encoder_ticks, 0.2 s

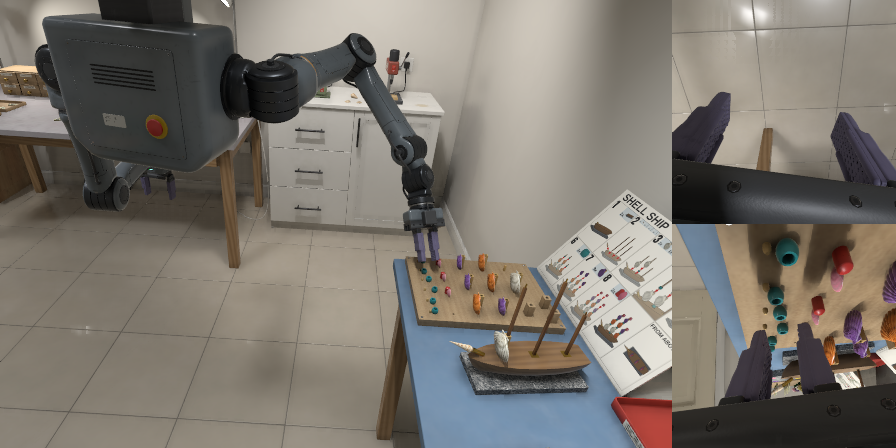R joints 99 13 132 110 12 17 -59, 142 -625 836, -56 -30 -77, 46 -89 0, 27. L joints 0 2 15 99 10 -99 -25, 415 370 710, 0 0 -100, 0 100 0, 94. Torso joints 387. Base. Camera -758 -571 1430, 84 18 -51, 25 -97 6
3180,2193,3551,3304,2184,2243,1381,27,2048,2067,2218,3172,2159,918,1768,94,387,0,0,2048

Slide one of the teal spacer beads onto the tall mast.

3176,2182,3562,3296,2179,2255,1396,27,2047,2066,2218,3173,2159,918,1768,94,387,0,0,2048
